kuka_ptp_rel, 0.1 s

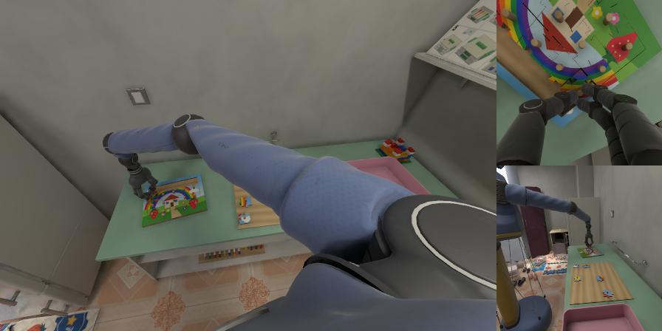R joints 78 -6 -110 37 -69 7 15, 942 95 51, 0 0 -100, -51 86 0, 1, tips 0 -14 176, 15 12 179, -15 7 176. Torso joints 825. Base. Head -31 45. Camera 129 -43 902, 60 -36 -71, -51 -86 0

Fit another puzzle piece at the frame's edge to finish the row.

PTP_REL {A1 -0.16, A2 0.00, A3 -0.04, A4 -0.07, A5 0.13, A6 -0.06, A7 -0.04}
GRIP(0.0)
